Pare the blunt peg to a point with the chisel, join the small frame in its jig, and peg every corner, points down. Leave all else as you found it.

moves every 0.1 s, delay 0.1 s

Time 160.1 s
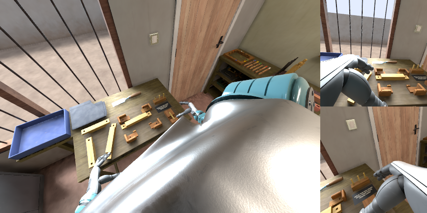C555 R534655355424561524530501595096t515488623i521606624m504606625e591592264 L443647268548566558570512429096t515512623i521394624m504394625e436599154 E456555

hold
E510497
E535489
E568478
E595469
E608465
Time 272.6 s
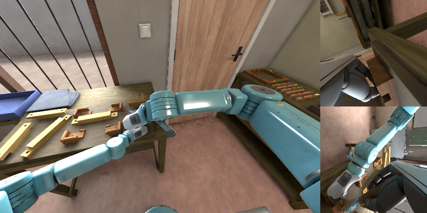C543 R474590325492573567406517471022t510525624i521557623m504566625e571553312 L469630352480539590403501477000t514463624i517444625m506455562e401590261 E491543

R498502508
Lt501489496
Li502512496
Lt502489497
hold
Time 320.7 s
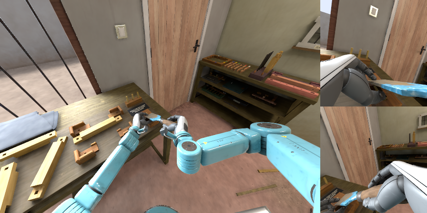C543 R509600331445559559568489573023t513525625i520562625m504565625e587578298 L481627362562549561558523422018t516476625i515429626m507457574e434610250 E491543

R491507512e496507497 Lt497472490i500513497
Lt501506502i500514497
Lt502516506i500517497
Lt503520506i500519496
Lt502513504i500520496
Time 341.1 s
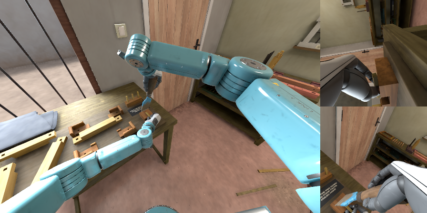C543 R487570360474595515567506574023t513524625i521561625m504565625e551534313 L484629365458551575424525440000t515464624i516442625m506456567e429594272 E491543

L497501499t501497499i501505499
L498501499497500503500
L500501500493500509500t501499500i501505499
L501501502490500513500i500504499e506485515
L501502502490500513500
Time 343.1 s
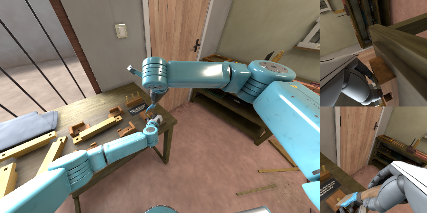C543 R496576349468592525565502576023t513524625i521561625m504564625e566536313 L484630364445543571421500439010t515470624i515435626m507456572e433590276 E491543

Re504501499 Lt500501501m500500502
R500498499501500501500 L500500499
hold
hold
hold
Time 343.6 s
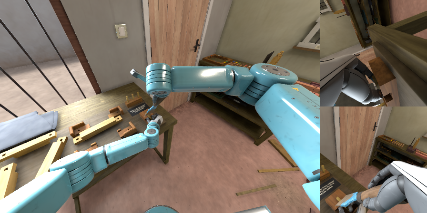C543 R497577348467591526565501576023t513524625i521561625m504564625e569538313 L484630364444541572421500438011t515472625i515434626m507456574e434590276 E491543

R503500497502499501500 Lt500495500i500504500
R505502495503498502500 Lt500493500i500506500
R506504495503499502500 Li500506500
R505504495503500503500 Lt501495500i501506500
R504504494504500503500 Lt501493498i501507498
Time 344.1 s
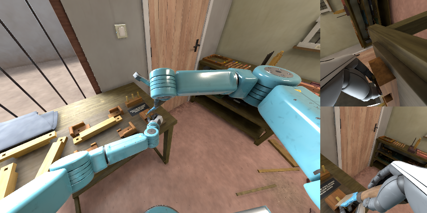C543 R499579346465589528564500577023t513524625i521561625m504564625e571539312 L484630364444541572421500438002t515465625i515440626m507456574e434590276 E491543

R504504494504500503500 Lt501486495i502513495m500500497
R505504495503500502500 L500502500t500498500i500502500m500500501
R504505495503500502500 L500503500t500499500i500501500
R504504495503500503500 L500504499t501495498i501505498m500500501
R503504496503500502500 L500505500t502489496i502510496m500500497
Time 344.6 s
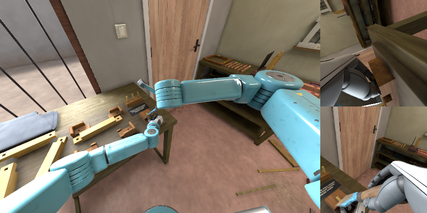C543 R501582344462586533564499577023t513524625i521561625m504564625e575542312 L484631365444541572421500438000t514464625i516442626m507456574e434590276 E491543

R500508500e501503500 L500505500t502492497i501507497
R497513503e498504501 Lt502491497i501508497m500500497
R495513507501500501500 Lt503487496i502512496m500500497
R492513511501500502500t504526492m501493498 Lt503485495i502515495m500500497
R494513508502500503500 Li503516494m500500497
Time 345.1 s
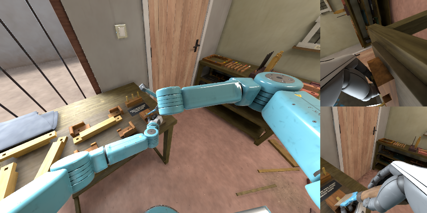C543 R500584345460584536564498577023t513524625i521560625m504564625e575543312 L484631365444540572421501438000t514463624i516443625m507456570e434591276 E491543

R498513503504500503500 Lt503486495i502513495m500500497
R500511501503500502500 Lt503490497i501509497m500500497
R499507502 Lt503491497i501508497m500500497
R496497505498500499500 Lm500500497
R494489507496500497500 Lm500500497
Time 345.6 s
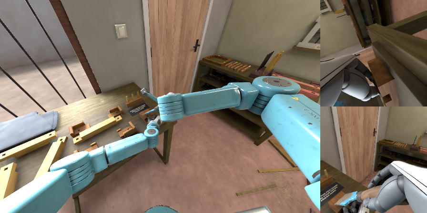C543 R500586345457581539564497577023t513524625i521560625m504564625e576546312 L484631365444540572421501438000t514463624i516443625m507456565e434591276 E491543

R494487508495500496500 Lt504489497i502509497m500499498
R496490506496500496500 Lt504487496i502510496
R498499504497500498500 Li502511496
R498509503e497501501
R498510503 Lt504487496
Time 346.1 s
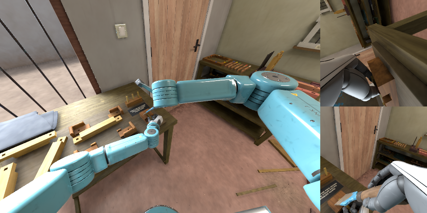C543 R498582347461586533564499577023t513524625i521561625m504564625e573543312 L484631365444541572421501438000t514463624i516443625m507455563e434591276 E491543

R497509504 Li502512496
R496509506500500500500
R495509506
R496510506 Lt504489496i502511496
Lt504490497i502510497
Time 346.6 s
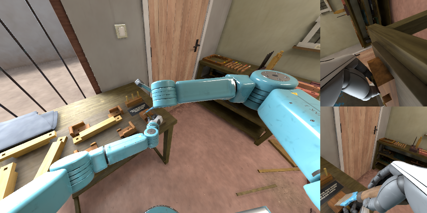C543 R497582348461586534564498577023t513524625i521560624m504564625e572542313 L484630365444540572421501438000t514462624i516442625m507455563e434591277 E491543

Lt504491497i502509497
Li501509497
Lt503492497
R496511505 Li501508497
R496513505501500501500
R497509504 Lt504490497i502509497
R499501502 Lt504488497i502512496
R503497497 Lt504487496i502514495
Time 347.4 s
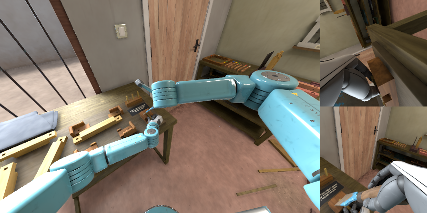C543 R497582348461585534564498577023t513524625i521560624m504564625e572542313 L484630365444540572421501438000t515463624i516442625m507455563e434590277 E491543

R510497487 Lt504486495
R512502485 Lt504487496i502511496
R506510493e506503498 Lt504488496i502510496
R499513503
R494511508501500501500 Lt504489497i501510497
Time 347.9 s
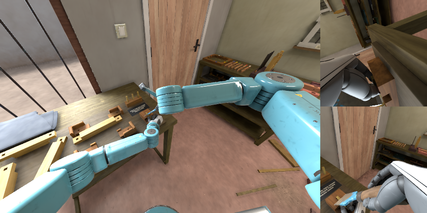C543 R501583344460585535564498577023t513524625i521560625m504564625e575543312 L484631365444541572421500438000t515463624i516443625m507455563e434591276 E491543

R493512510502500502500
R494515508503500503500
R497513505503500503500 Lt504490497
R499510502 Lt504491497i501508497
R497503504 Lt504493498i501506498
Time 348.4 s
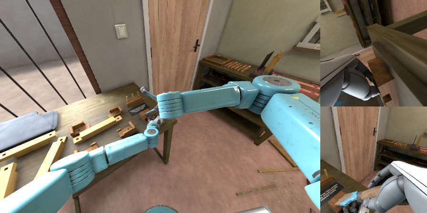C543 R500586345457582539564497577023t513524625i521560624m504564625e576545312 L484631365444540572421500438000t515463624i516442626m507455563e434591277 E491543

R495494505498500498500 Lt504495498i501505498m500500501
R494488507497500497500 Lt503495498m500501502
R495488507495500496500
R497495505496500497500 Lt504491498i501507498
R498507503e495499501 Lt504486496i502511496
